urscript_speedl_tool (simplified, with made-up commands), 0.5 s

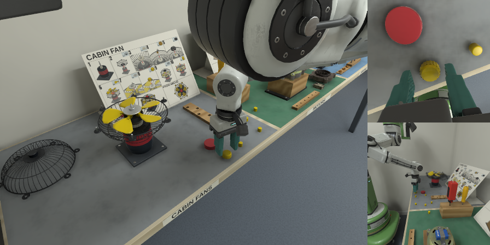R 100 494 532, 0 100 0, 91 0 41, 43. Base. Camera 531, -4 59 81, 100 7 0

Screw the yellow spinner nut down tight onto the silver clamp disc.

speedl(in_tool([-0.002, 0.003, 0.035, 0.00, 0.00, 0.00]), a=5)
rq_move(202)
set_base([0.000, 0.000, 0.000])
